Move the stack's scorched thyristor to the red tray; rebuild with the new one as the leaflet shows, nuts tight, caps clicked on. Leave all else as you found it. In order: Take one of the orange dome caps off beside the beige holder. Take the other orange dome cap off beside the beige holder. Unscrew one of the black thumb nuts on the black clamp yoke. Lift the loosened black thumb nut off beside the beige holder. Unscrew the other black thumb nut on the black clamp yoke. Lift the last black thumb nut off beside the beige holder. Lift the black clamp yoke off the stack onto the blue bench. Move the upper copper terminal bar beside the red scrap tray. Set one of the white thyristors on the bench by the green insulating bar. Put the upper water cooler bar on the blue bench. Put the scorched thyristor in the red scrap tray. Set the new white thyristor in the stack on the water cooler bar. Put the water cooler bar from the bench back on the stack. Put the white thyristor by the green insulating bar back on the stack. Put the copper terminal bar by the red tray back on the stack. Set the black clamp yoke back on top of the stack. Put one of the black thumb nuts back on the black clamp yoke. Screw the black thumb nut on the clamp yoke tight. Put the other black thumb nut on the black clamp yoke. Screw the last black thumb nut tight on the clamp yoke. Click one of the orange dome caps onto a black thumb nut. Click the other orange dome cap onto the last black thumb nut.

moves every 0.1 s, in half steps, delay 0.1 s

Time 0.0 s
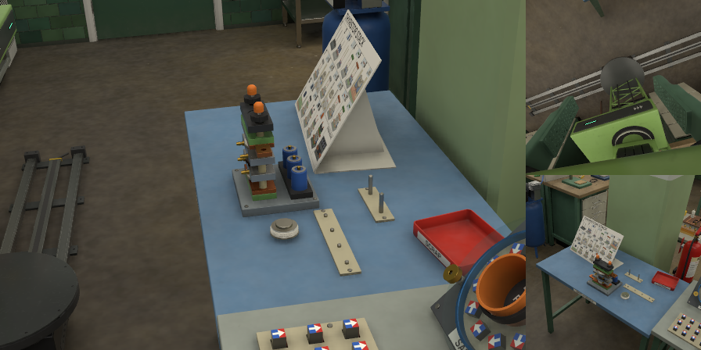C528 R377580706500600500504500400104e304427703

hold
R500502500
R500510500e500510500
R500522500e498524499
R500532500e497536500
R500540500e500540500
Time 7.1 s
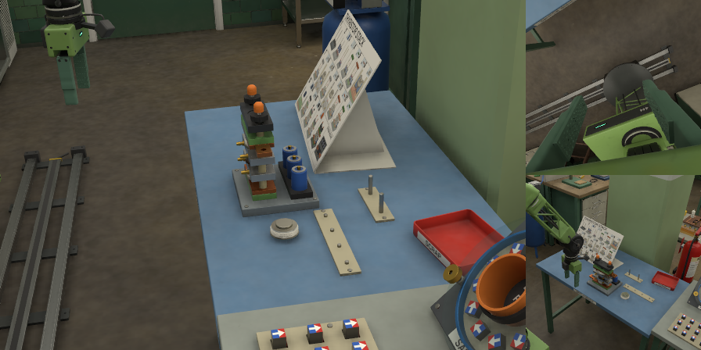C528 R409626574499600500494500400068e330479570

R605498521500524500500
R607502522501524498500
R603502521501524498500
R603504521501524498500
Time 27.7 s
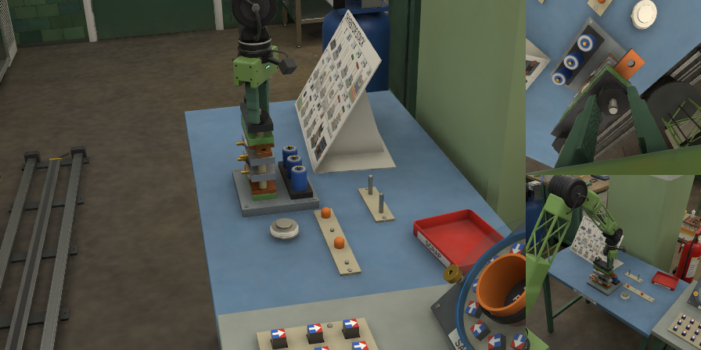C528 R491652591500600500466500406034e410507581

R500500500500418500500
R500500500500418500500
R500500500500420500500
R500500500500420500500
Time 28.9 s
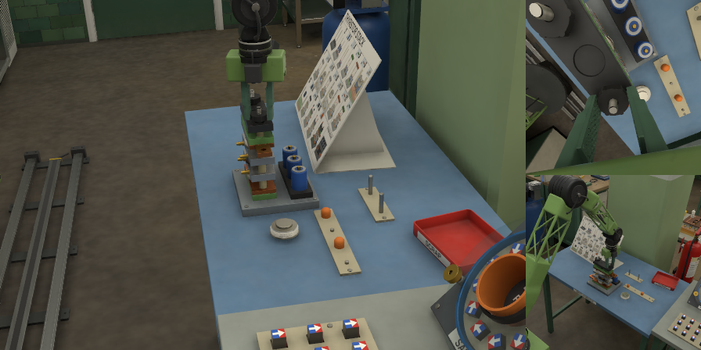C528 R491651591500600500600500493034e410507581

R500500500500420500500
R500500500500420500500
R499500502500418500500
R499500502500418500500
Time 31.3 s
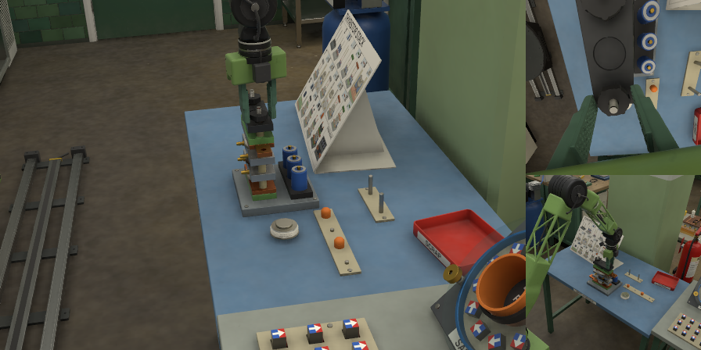C528 R491651591500600500597500525045e409507581

R500500500500580500500
R500500500500582500500
R500500500500582500500
R500500500500580500500
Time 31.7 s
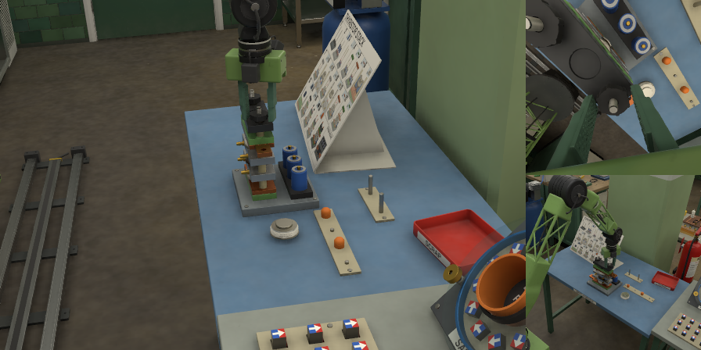C528 R491651591500600500591500458045e410507581

R500500500500580500500
R500500500500580500500
R500500500500580500500
R500500500500582500500
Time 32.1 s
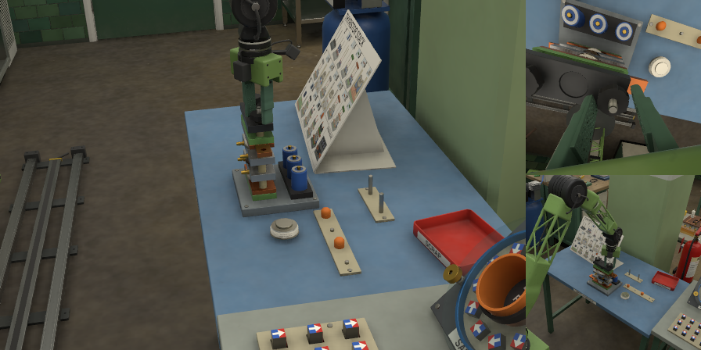C528 R491651591500600500557500418045e410507581

R500500500500582500500
R500500500500580500500
R499500502500580500500
R500500500500580500500
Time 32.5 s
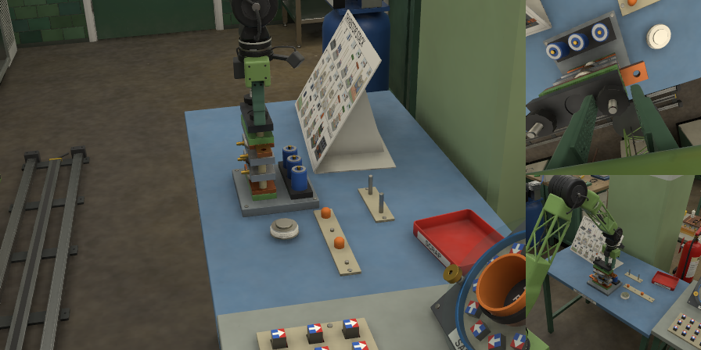C528 R491651591500600500499500400045e410507581

R500500500500582500500
R500500500500582500500
R500500500500580500500
R500500500500580500500
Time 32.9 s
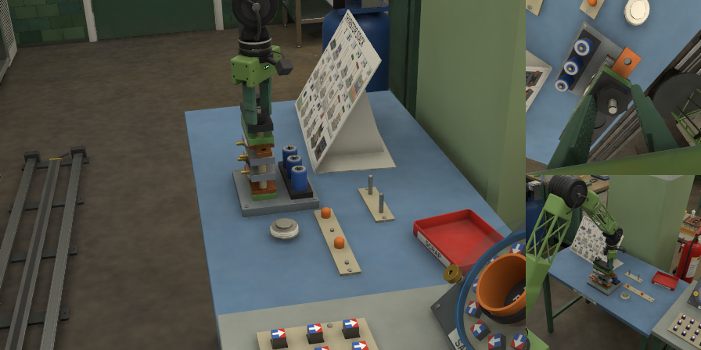C528 R491651591499600500435499424045e410507581

R500500500500580500500
R500500500501580498500
R500500500501582498500
R500500500500582500500
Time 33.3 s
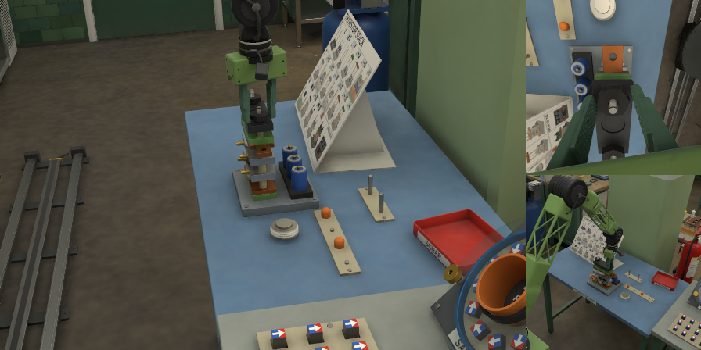C528 R491651591500600501403500474045e409507580

R502500501500580500500
R500500500500580500500
R500500500500580500500
R500500500500570500500
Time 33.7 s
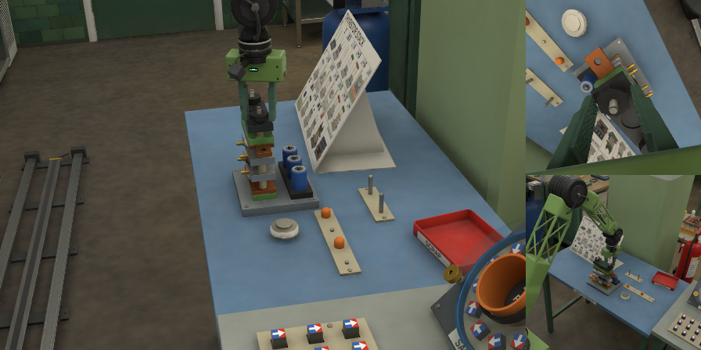C528 R491651591500600501404500528045e409507581

R500500500500540500500
R500500500500514500500
hold
R500500500
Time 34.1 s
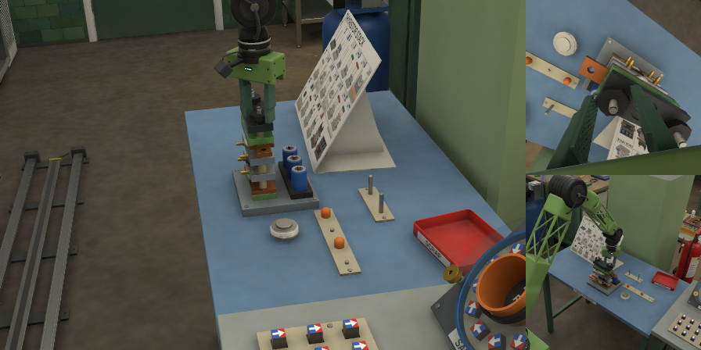C528 R492651591500600500419500558045e410507581

R498498499500496500460
R500500500500490500460
R500500500500476500460
R500500500500450500490
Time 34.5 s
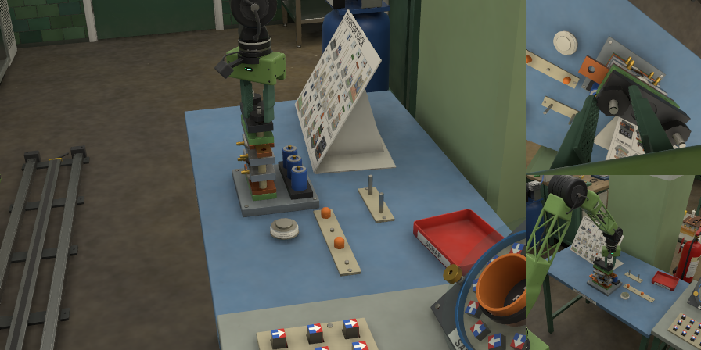C528 R491651591500600500415500553035e409507581

R500500500500428500490
R500500500500420500490
R500500500500420500500
R500500500500420500500
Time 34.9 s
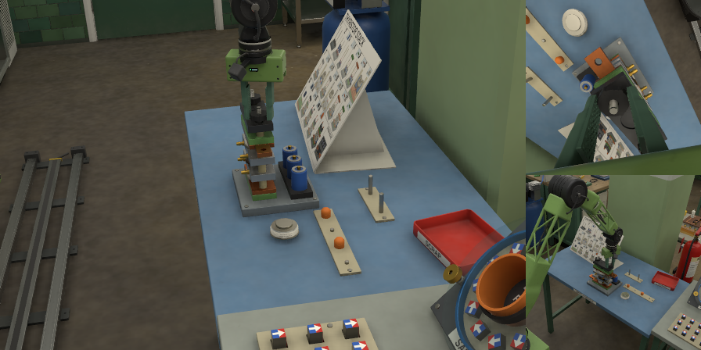C528 R491651591500600500400500503034e410507581

R499500502500418500500
R499500502500418500500
R499500502500420500500
R500500500500420500500
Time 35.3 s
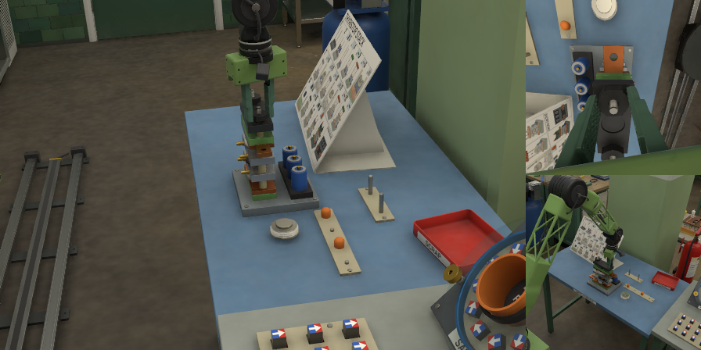C528 R492651591500600500416500445034e410507581

R498500499500418500500
R497500500500418500500
R497500500500420500500
R497500500500420500500
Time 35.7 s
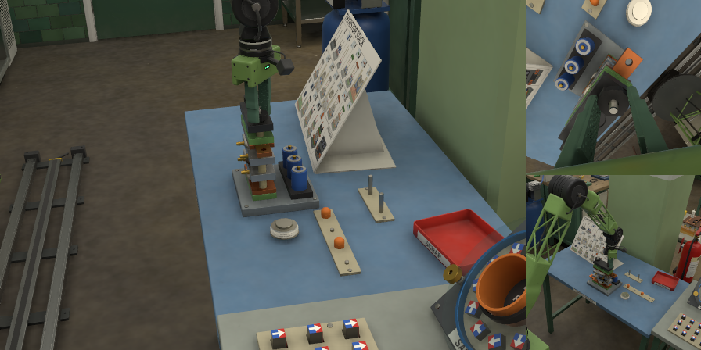C528 R492651591500600500456500410034e410507581

R497500500500418500500
R498500499500418500500
R498500499500420500500
R498500499500420500500
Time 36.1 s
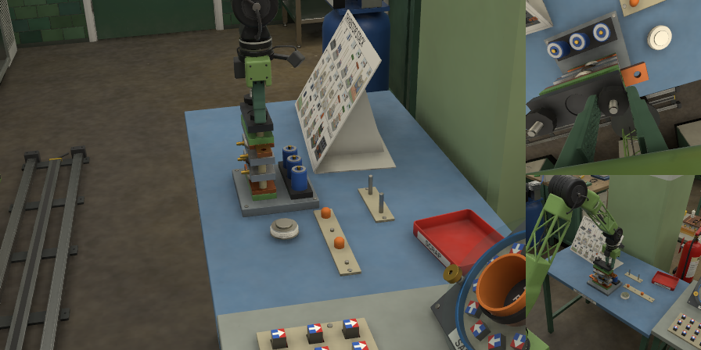C528 R492651591500600500516500401034e410507581

R498500499500418500500
R498500499500418500500
R498500499500420500500
R498500499500420500500
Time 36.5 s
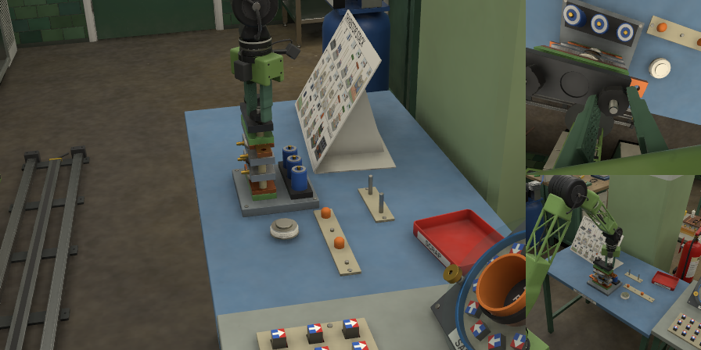C528 R492651591500600500570500429034e410507581

R498500499500418500500
R498500499500418500500
R498500499500420500500
R500500497500420500500
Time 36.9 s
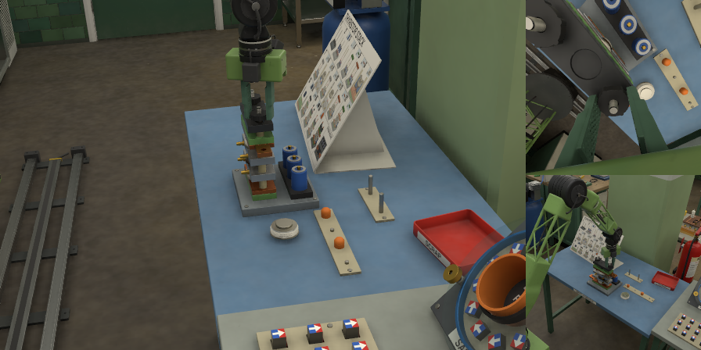C528 R492651591500600500598500482034e409507581

R500500497500418500500
R500500497500418500500
R500500500500420500500
R501500498500420500500
